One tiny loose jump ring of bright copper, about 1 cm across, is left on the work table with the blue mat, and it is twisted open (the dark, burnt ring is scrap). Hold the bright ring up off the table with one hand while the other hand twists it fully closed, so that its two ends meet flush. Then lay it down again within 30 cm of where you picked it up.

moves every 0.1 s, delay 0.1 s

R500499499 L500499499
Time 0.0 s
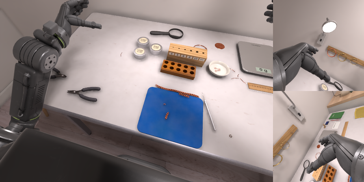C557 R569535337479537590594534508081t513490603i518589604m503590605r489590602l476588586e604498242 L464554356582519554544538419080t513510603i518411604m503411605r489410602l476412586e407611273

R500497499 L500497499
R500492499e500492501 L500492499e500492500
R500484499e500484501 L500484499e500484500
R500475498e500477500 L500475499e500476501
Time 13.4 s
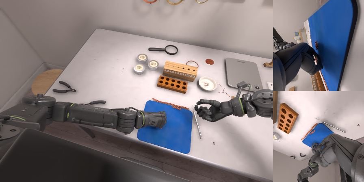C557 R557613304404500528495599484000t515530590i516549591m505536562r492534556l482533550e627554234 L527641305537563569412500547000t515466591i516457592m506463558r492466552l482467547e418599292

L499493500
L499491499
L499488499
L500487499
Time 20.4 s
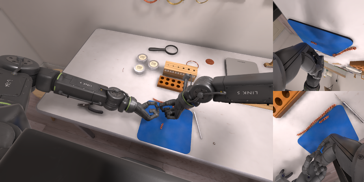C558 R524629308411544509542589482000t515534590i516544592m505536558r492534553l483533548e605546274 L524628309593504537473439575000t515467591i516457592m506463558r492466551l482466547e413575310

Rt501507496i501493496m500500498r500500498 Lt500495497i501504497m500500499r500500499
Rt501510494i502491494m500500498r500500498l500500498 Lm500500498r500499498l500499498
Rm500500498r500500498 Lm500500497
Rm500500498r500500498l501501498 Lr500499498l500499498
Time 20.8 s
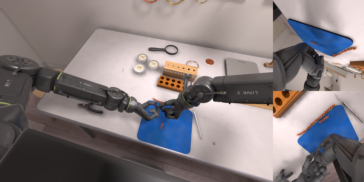C558 R524629308411544509542589482000t515534590i516544592m505537556r492533550l482533545e605546274 L524628309593504537473439575000t515467591i516457592m506463556r492465550l482465545e413575310

R499499499495504500500m500500498r500501498
R499498499489509500500m500501498l500501499 Lm500499499
R499498499485512500500l500501499
R499498499483513500500
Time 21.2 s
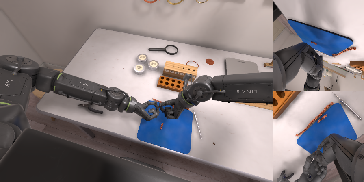C558 R524628308411545512540587470000t515534590i516544592m505537553r492534549l482534544e604546274 L524628309593504537473439575000t515467591i516457591m506462554r492464548l482465544e413575310

R498498498483513500500
R498498499483513500500r500501499l500501499 Lm500501501l501501501
R498498499483513500500 Lr500500501
R498499499484513500500 Lt500494497
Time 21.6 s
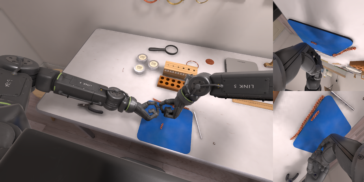C558 R524628308414548516533578447000t514535590i516544592m505537553r492535548l482535543e603548275 L524628309593504537473439575000t515467591i516457591m506463555r492464549l482466544e412575310

R499499499489509500500 Lm500500501l500500501
Rr499501499 Lm500500502r500501501
R499499500 Ll500500501
Lr500501501
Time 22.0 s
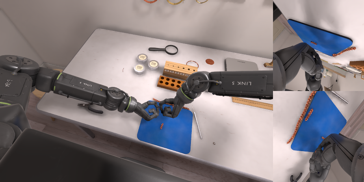C558 R523628308415550519528572437000t514535590i516544592m505537553r491536547l482535543e603548275 L524628309593504537473439575000t515467591i516458591m506463556r492465550l482466545e413575310

hold
R499499500500500500500 Lm500500501r500500501l500500501
Lt500496498i500501499m500500502r500500502
Lt499500499i499496500m500501503r500500503l500501503
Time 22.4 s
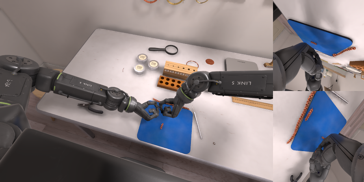C558 R523628308415550518528572437000t514535590i516545592m505537553r491536547l482535543e603549276 L524628309593504537473439575000t515467591i516458591m506463557r492466551l482466546e412575310

Lt499502500i499494501m499501503l500501503
Lt499503500i499494501m499501503
R500500499 Lm500500502r500500502
Ll501500501
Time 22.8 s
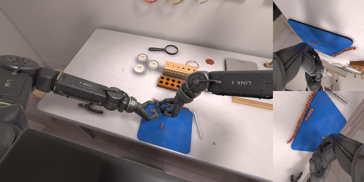C558 R523628308415550519528572437000t514535590i516545592m505537553r491536547l482535543e603548276 L524628309593504537473439575000t515470591i515452592m505464561r492466554l482467549e413575310

Lt499501499m500499501
hold
Lt499500499
Lt500499500
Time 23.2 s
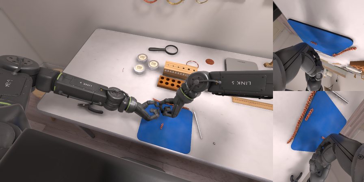C558 R523628308415550518528572437000t514535590i516545592m505537553r491536547l482535543e603549276 L524628309593504537473440575001t514471590i515451592m505464562r492466555l483467550e413575310

hold
R500500499501500501500 L500500499500501499500
R500500499505499503500 L499499499501506498500
R500500499510498506500 L498499500501512496500
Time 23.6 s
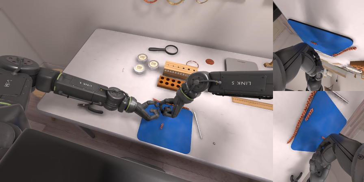C558 R523628308415548519528573438000t514535590i516545592m505537553r491536547l482535543e603549275 L524628309594503535473440575001t514471590i515451592m505464562r492466555l483467550e412575310

R500500499514497507500 L498499501502516495500
R501501499515497508500 L499500501502518494500
R501501498515496508500 L500500501503518494500
R501501498515497508500 L500499501503518494500
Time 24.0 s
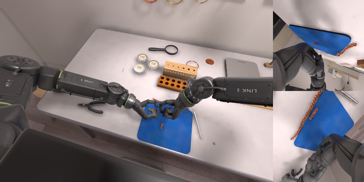C558 R523628308410537523523585452000t514535590i516545592m505537553r491536547l482535543e607552271 L524628309599496515485439578000t514470590i515451592m505464562r492466555l483467550e414576310

R501501498515497508500 L501499501502518495500
R501501499514497508500 L501499501502517495500
R501501499510498505500 L501499500501512496500
R500500499 L500499500501506498500
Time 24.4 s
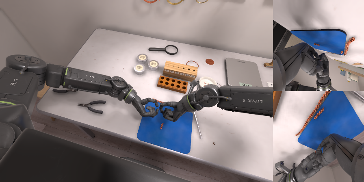C558 R524628308406525525516593468000t514535590i516545592m505537553r491536547l482535543e611556266 L524627309599490495497438578000t514470590i515451592m505464562r492466555l483467550e418577312

L500499499
hold
hold
hold
hold
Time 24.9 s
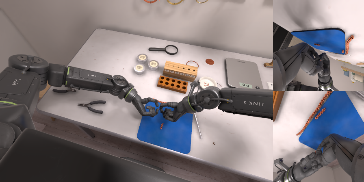C558 R523628308406524525516594469000t514535590i516545592m505537553r491536547l482535543e611556266 L524627309599489494498438578000t514470590i515451592m505464562r492466555l483467550e419577312

L500500499
L501500499
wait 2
Rt502509495i502490493
hold
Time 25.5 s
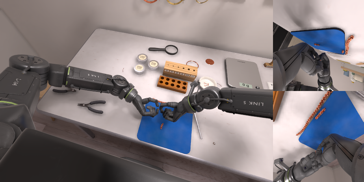C558 R523628308406524525516594469000t515535590i516544592m505537553r491536547l482535543e611556266 L524627309599489494498438578000t514470590i515451592m505464562r492466555l483467550e419577312

hold
L499499500
L498499501
hold
